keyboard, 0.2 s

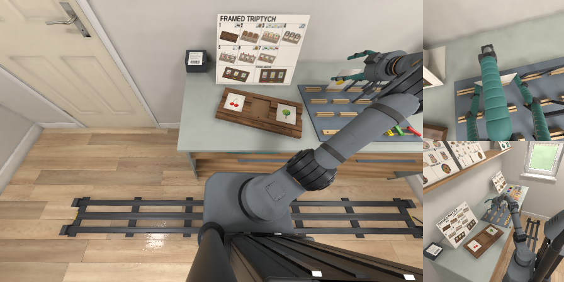R 661 456 624, 0 66 75, 87 -37 33, 105. Base. Camera 565, 0 89 47, 100 0 0

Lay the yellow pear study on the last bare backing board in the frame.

> a7 r17 s2 k1 x3
